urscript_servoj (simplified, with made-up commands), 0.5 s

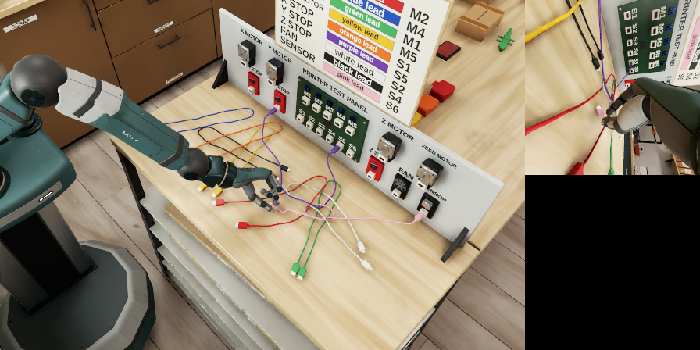R joints -48 44 96 -20 -45, 540 511 29, 63 6 -78, 12 98 18, 0, tips 15 36 124, 16 58 126, 6 44 74. Torso joints 610. Base. Camera 1023 33 1009, -45 42 -78, 69 73 -1
servoj([-0.8360, 0.7745, 1.6810, -0.3503, -0.7795])
rq_move(255)
set_thumb([0.015, 0.036, 0.124])
set_index([0.016, 0.058, 0.126])
set_middle([0.006, 0.044, 0.074])
set_torso([0.610])
set_base([0.000, 0.000, 0.0000])

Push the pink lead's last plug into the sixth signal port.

servoj([-0.8357, 0.7889, 1.6803, -0.3737, -0.7795])
set_middle([0.006, 0.043, 0.074])
set_base([0.000, 0.000, -0.0002])
